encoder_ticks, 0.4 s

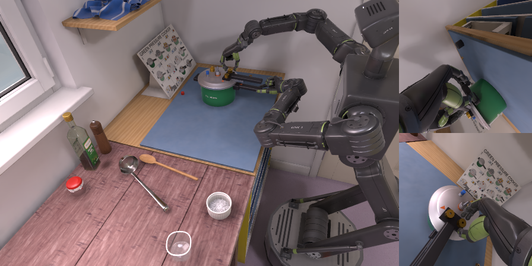R joints 110 54 -107 92 79 -60 39, 585 -294 192, -1 -1 -100, 100 4 -1, 29, tips 15 25 125, 24 69 125, 6 69 125, -10 40 63, -21 39 56. L joints 62 -13 -90 95 1 -74 -19, 419 -254 114, 95 1 -30, 7 96 27, 23, tips 15 -27 124, 24 -64 125, 6 -67 125, -10 -43 56, -22 -42 51. Torso joints 445. Base. Camera 230 899 877, 32 -67 -67, -93 -37 -7
3305,2661,833,3091,2949,1362,2496,29,15,25,125,24,69,125,6,69,125,-10,40,63,-21,39,56,2757,1896,1021,3132,2056,1206,1836,23,15,-27,124,24,-64,125,6,-67,125,-10,-43,56,-22,-42,51,445,0,0,2048

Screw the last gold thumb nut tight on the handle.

3196,2664,975,2928,3269,1355,1814,29,16,25,125,24,69,125,6,69,125,-10,40,66,-21,39,59,2757,1896,1022,3134,2056,1203,1835,8,13,-36,122,24,-63,125,6,-58,122,-10,-43,55,-22,-42,50,444,0,0,2048
